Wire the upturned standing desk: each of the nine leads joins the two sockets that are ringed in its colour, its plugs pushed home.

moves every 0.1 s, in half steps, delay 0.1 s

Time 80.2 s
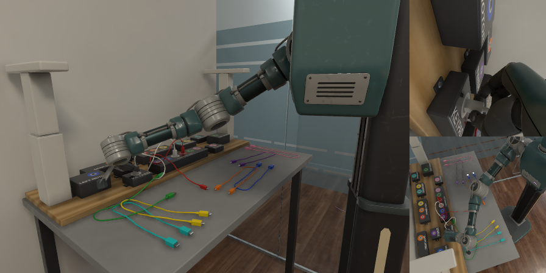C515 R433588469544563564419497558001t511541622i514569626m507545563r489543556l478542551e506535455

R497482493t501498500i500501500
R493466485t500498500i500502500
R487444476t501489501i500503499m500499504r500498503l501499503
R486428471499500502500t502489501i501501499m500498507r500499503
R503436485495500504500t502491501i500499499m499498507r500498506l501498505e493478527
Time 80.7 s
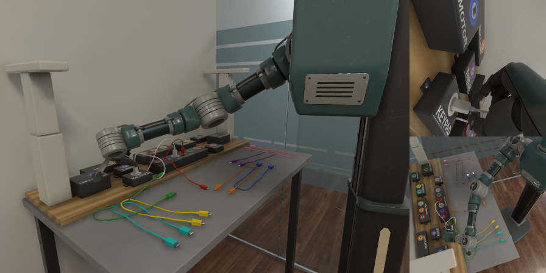C515 R431580466544563564419497559010t513533623i514572626m507545565r490542558l478541552e504532455

R530456509491500506500t502496501i501496500m499500506r500499504l500499503
R562480541487498508500t501498501i500496500m500500502r500500504l501498503
R579496555483498510500m500500502r500500502l501499503
R557502540488498506500m500500502r500500502
R522500513r500500502
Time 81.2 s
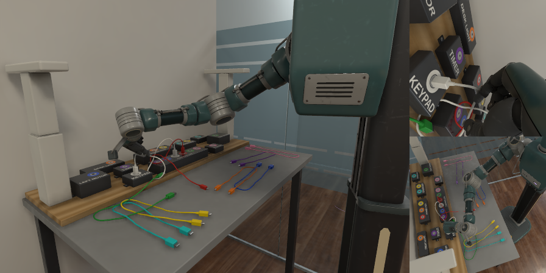C515 R441573471539571558418498557014t515527624i515568625m506543572r490541563l479539557e512533473

R501500496500500500500l500500501
Rm500500501r500499501l500500501
hold
hold
hold
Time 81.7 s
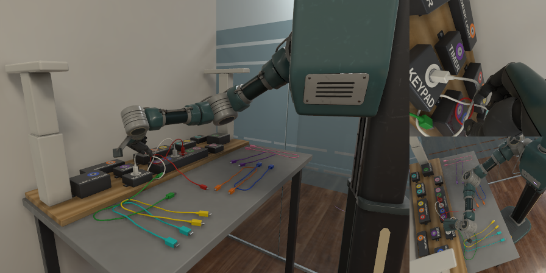C515 R443573473538573557418498557014t515526624i515568625m506543574r490540566l478539559e515534476

hold
R501500498
hold
R503500499
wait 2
B498504500
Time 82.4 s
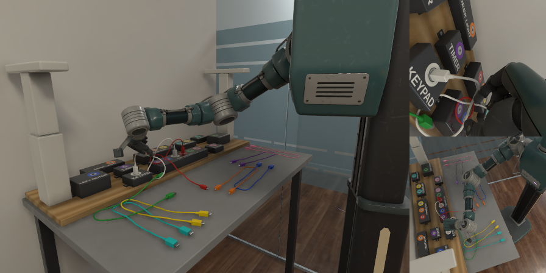C515 R444573473538573557418498557014t515526624i515568625m506543574r490540566l478539559e515534477

B492515500
B485530500
B480541501
B479544501
B481538501
